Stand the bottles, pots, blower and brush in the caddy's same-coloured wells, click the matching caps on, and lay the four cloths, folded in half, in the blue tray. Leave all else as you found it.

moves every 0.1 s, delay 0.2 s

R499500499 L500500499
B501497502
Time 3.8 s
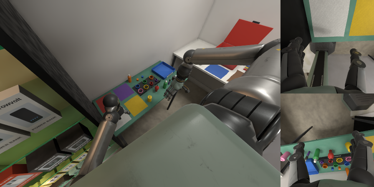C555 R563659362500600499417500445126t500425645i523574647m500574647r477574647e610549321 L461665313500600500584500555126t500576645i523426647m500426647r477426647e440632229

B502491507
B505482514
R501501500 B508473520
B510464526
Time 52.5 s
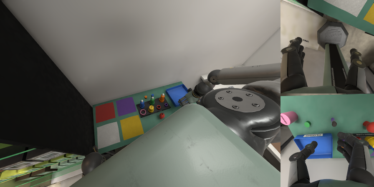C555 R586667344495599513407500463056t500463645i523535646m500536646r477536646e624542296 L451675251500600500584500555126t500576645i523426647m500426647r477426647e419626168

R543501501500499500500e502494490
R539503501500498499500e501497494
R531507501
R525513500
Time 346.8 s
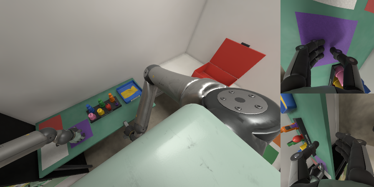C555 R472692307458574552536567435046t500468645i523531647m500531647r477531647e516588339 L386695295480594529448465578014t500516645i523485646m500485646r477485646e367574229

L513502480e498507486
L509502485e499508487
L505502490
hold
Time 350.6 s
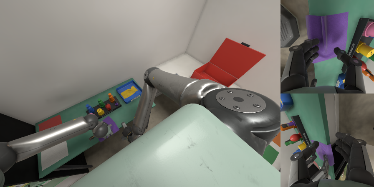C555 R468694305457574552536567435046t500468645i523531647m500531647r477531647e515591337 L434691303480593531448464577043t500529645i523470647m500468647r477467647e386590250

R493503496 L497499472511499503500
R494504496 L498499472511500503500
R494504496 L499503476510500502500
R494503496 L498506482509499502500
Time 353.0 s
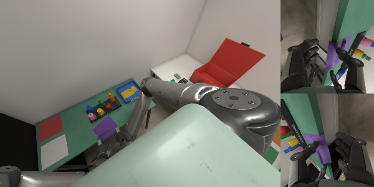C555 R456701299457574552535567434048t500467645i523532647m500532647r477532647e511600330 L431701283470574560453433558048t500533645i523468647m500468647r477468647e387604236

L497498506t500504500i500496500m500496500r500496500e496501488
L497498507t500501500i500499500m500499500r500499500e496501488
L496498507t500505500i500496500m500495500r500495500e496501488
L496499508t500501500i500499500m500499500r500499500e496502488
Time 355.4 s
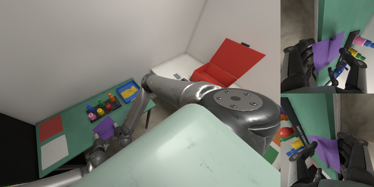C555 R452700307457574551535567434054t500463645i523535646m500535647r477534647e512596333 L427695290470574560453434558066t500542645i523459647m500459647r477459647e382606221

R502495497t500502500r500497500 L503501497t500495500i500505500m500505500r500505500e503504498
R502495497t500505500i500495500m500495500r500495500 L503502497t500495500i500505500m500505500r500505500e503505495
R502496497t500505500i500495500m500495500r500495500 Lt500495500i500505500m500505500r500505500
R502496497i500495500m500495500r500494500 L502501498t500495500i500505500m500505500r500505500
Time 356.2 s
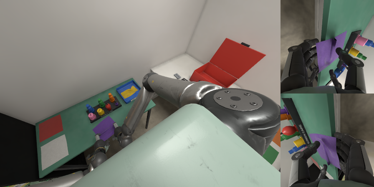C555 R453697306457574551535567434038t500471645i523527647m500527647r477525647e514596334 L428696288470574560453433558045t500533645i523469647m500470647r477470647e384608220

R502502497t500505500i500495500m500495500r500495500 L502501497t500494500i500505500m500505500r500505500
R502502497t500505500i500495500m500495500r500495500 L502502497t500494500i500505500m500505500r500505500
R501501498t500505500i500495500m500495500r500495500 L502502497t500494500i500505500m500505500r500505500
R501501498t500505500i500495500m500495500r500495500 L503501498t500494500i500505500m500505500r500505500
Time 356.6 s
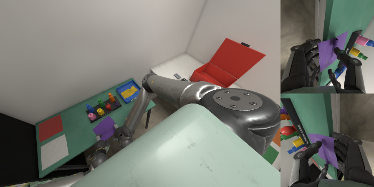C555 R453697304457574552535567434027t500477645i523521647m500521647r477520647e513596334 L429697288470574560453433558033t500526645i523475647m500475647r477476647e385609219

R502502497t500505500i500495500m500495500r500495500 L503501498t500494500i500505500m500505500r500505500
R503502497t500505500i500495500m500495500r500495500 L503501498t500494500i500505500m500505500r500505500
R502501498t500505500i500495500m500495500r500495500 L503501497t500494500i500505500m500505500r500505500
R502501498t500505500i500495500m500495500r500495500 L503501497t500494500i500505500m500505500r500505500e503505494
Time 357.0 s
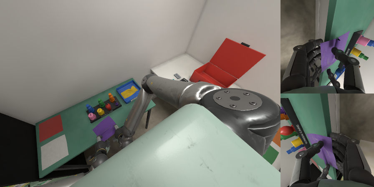C555 R454698304457574551535567434017t500481645i523516647m500516647r477515647e513597333 L430698287470574560453433558023t500521645i523480647m500480647r477480647e386610219

R502501498t500505500i500495500m500495500r500494500 L503502498t500494500i500505500m500505500r500505500e504505494
R502501498t500505500i500495500m500495500r500494500 L502502497t500494500i500505500m500505500r500506500
Rt500505500i500495500m500495500r500494499 L502501498t500494500i500505500m500506500r500506500
Rt500505500i500495500m500495500r500494499 Lt500494500i500506500m500506500r500506500
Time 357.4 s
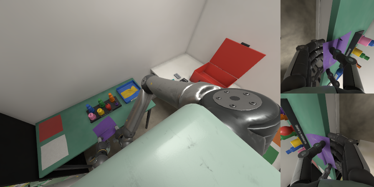C555 R454699303457574552535567434005t500487645i523510647m500510647r477508647e512598332 L431699286470574560453433558010t500514645i523486647m500486647r477487647e387612217

Rt500505500i500495500m500494500r500494500 Lt500494500i500506500m500506500r500506500
Rt500505500i500495500m500494500r500496500 Lt500498499i500506500m500506500r500506500
Rt500501500i500495500m500493499 Li500506500m500506500r500506500
Rt500506498i500498499m500495498r500498499 Li500506499m500507499r500506499
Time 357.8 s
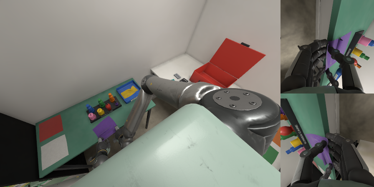C555 R454699303457574552535567434000t500490646i523505647m500507648r477502647e512598332 L431699286470574560453433558000t500510646i523492647m500492647r477493647e387612217

Rt500510496i500497498m500493496r500496498 Lt500495498i500501499m500502499r500501499
Rt500512495i500497498m500492496r500495498 Lt500491497i500501499m500504498r500502499
Rt500509496i500499499m500493497r500496498 Lt500488495i500502498m500505497r500502498
Lt500487495m500506497
Lr500502499
hold
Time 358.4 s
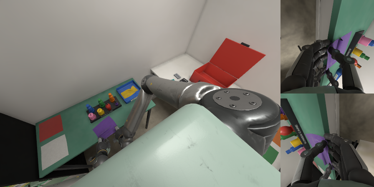C555 R454699303457574551535567434000t500490646i523500645m500507648r477501647e512598332 L431699286470574560453433558000t500511646i523498645m500494648r477499646e387612217

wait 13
R500496501499500499500 L500497501498500499500
R499492503497500498500 L499493503497500498500
R497488506495500498500 L498488507496500497500
R496485507494499497500 L498485508495501496500
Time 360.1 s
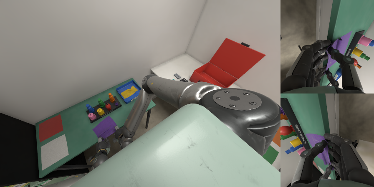C555 R454698303457575551536565434000t500491646i523501645m500507648r477500646e513598333 L431698286470575559453435559000t500509646i523499645m500492648r477500645e387611217

R496483508494499497500i500494498r500499500 L498484508494501495500
R497484507494499497500t500509497m500492497 L497484508494501495500
R497483507494499497500t500510496m500491497r500499500 L497483509494501495500
R497483507494499497500i500498499r500498499 L498483508494501495500
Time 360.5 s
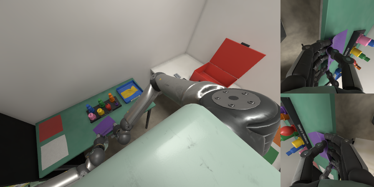C555 R453692306461581543540557428000t500491646i523501645m500507648r477498645e524598337 L429693290476581553449443564000t500508645i523499645m500491648r477500645e382607211

R497482508494499497500t500511495m500490496 L498482508495501496500
R498481510495499497500 L498481509495501497500
R498479512495500497500 L498479511495502496500
R498478512495500498500 L498478512495502496500
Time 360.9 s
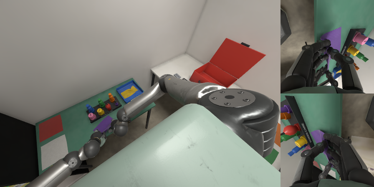C555 R451685309464587535543548424000t500492646i523499645m500508649r477497645e535601337 L428685294482586547446451569000t500508645i523499645m500491648r477500645e383609201

R498478512496499498500 L498478512496501497500e539531509
R498478511496499497500 L497478512496500498500e543531520
R499479510496500497500 L499479512496501498500e527517536
R500485508497500498500 L503482514498502498500e484485546
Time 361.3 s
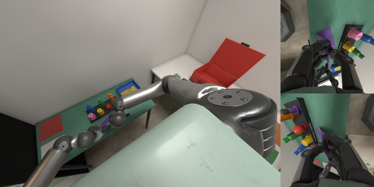C555 R450676314467590528546541421000t500492645i523499645m500508649r477497645e538602336 L427676299487590542445459573000t500508645i523499645m500491648r477500645e395620200

R500490506498500499500e495488508 L500489508497501499500e451458545
R499491505498500499500e494486509 L494494501496500499500e458459534
R499491504498499499500e495487508 L494493500497500499500e479476521
R501491502498499498500e496489507 L499491502498500499500e489484518
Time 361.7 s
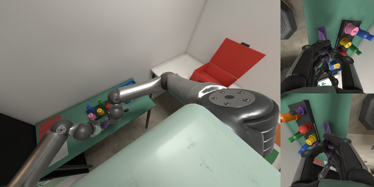C555 R450670317469592524547537420000t500492645i523499645m500508649r477496645e535599338 L428670303490592539445462575000t500508645i523499645m500491648r477500645e391616215

R502491503e496488506 L501490503498500499500e489482518
R502488507498500499500e498482510 L503488508498501498500e486474525
R505483513497500498500e501472515 L505483513497501498500e484464535
R509479517496500498500e505464518 L508479518497500498500e489461542
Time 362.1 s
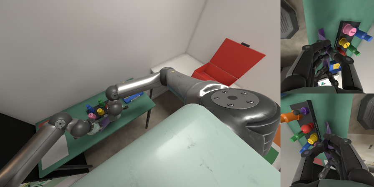C555 R450667319471593521548534419000t500492645i523499645m500508649r477496645e534593342 L426667304492593536444466576000t500508645i523499645m500491648r477500645e385607224

R513479519e511461518 L512479519497500498500e496464541
R516481518498499499500e515464515 L516481518e502470537
R516482517498499499500e517471511 L516482517498501499500e505473533
R514485515498500499500e516482506 L514485514e506477527
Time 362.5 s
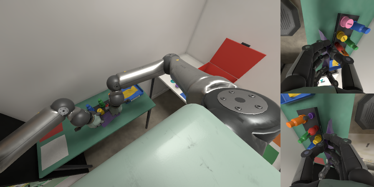C555 R453659326473595517549529418000t500492645i523499645m500508649r477496645e536579348 L430659310495595532443471577000t500508645i523499645m500491648r477500645e380592239

R512488513499500499500 L512487512499500499500e506480522
R509491509 L509491510499500499500e504482517
R506494505499500499500 L506494506e503485512
R503495503 L504495503e502491507
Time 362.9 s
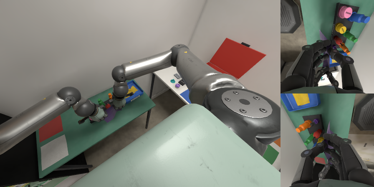C555 R460652333474595515550526418000t500492645i523499645m500508649r477496645e543570351 L436652318496595530444474578000t500508645i523499645m500491648r477500645e382581251

R501497501 Le501496503
hold
hold
hold
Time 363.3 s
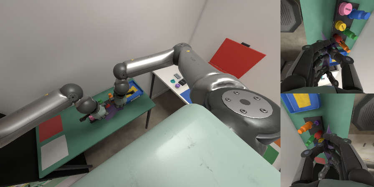C555 R461651335475596514550525417000t500492645i523499645m500508649r477496645e545569352 L438651319497596529444474578000t500508645i523499645m500491648r477500645e383577255

hold
hold
hold
hold
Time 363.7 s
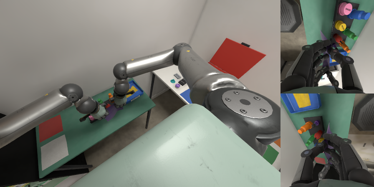C555 R461651335475596514550525417000t500492645i523499645m500508649r477496645e546569352 L438651319497596529444474578000t500508645i523499645m500491648r477500645e383577255

B501498500
B505491500
B510479501
B516467501
B520458500
B524451500
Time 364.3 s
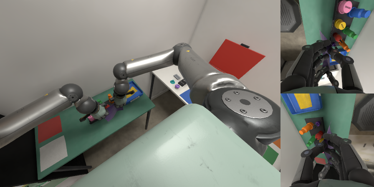C554 R461651336475596514550526417000t500492645i523499645m500508649r477496645e547569354 L438651320497595530444474578000t500508645i523499645m500491648r477500645e384577257

B526446500
B528443501
B528443501
B526448501
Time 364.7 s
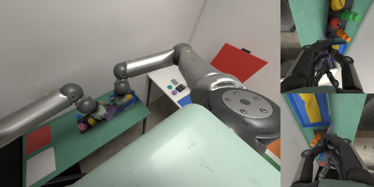C555 R461651335475596514550525417000t500492645i523499645m500508649r477496645e545569351 L438651319497596529444474579000t500508645i523499645m500491648r477500645e383577255

B523452500
B520459500
B516467500
B511478500
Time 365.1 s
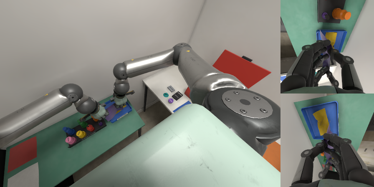C555 R461651334475596514550525417000t500492645i523499645m500508649r477496645e545569351 L438651319497596529444474579000t500508645i523499645m500491648r477500645e382577254

B505489500
R498498496501500500500
R498498496
hold
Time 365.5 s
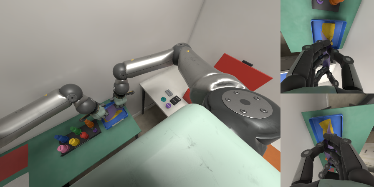C555 R460651334474596514550525417000t500492645i523499645m500508649r477496645e544568350 L437651318496596529444474579000t500508645i523499645m500491648r477500645e381577253

hold
hold
R502500501
hold
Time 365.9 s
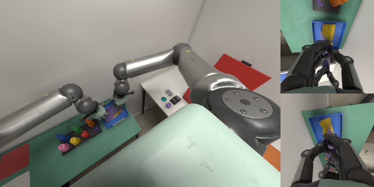C555 R461651335475596515550526417000t500492645i523499645m500508649r477496645e546569353 L438651320497595530444474578000t500508645i523499645m500491648r477500645e383577256

hold
hold
hold
hold
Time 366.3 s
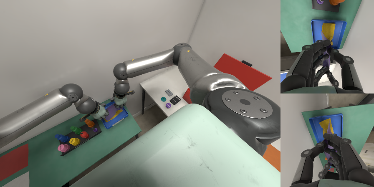C555 R461651335474596514550526417000t500492645i523499645m500508649r477496645e546569351 L438651319497596529444474578000t500508645i523499645m500491648r477500645e383577255

hold
hold
hold
hold
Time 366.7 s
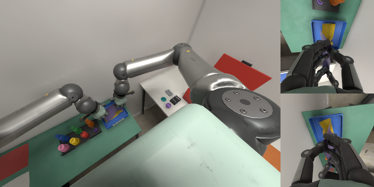C555 R461651335474596514550526417000t500492645i523499645m500508649r477496645e546569352 L438651319497596529444474578000t500508645i523499645m500491648r477500645e383577255

hold
hold
hold
hold
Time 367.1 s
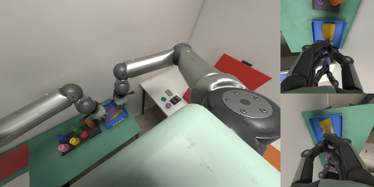C555 R461651335474596514550526417000t500492645i523499645m500508649r477496645e546569352 L438651319497596529444474578000t500508645i523499645m500491648r477500645e383577255

hold
hold
hold
R498500502 L498500502
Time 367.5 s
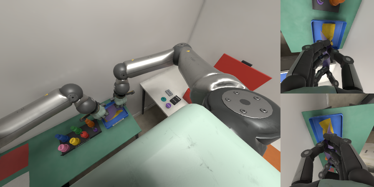C555 R461651335474596514550526417000t500492645i523499645m500508649r477496645e546569352 L438651319497596529444474578000t500508645i523499645m500491648r477500645e383577255

R495501506 L495501506499500500500e499492503
R492501510499499499500 L493501510e499485506
R489502513 L490501513499499499500e499483506
R487502517499499499500 L488503516498499499500e500484507
